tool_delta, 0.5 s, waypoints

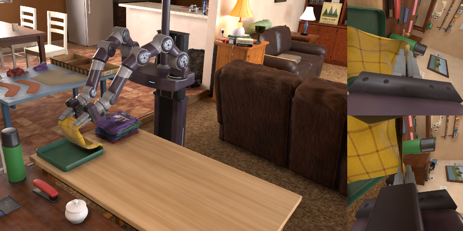R -535 732 1545, -46 40 -79, -24 -91 -33, 7. L -441 723 1473, -62 40 -67, -24 -91 -32, 7. Base. Camera 1711, 2 40 91, 100 -5 0

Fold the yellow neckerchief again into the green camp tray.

R495487539500500500498 L504487540499500500499 B500500500
